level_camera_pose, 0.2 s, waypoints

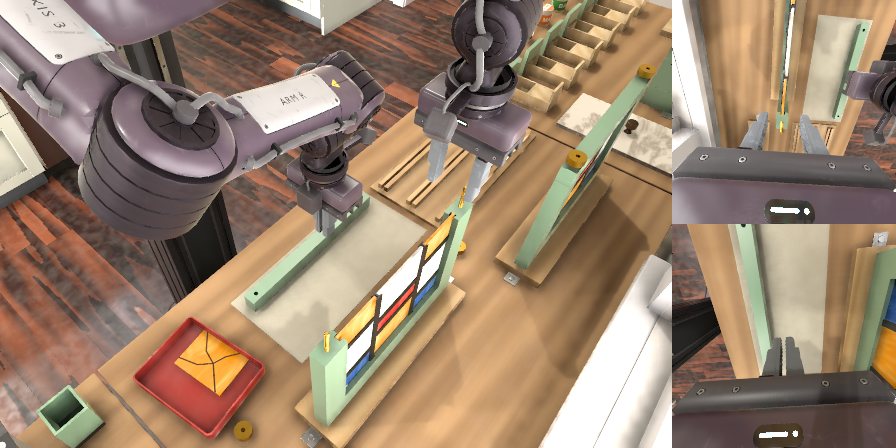R -15 634 514, 0 100 0, 76 0 -64, 5. L 146 441 430, 0 100 0, -76 0 65, 42. Base. Camera 766, 0 77 63, 100 0 0
R496659378500600500576500436005 L537610357500600500424500565042 B500500500

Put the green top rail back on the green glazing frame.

R496659379499600500577501436044
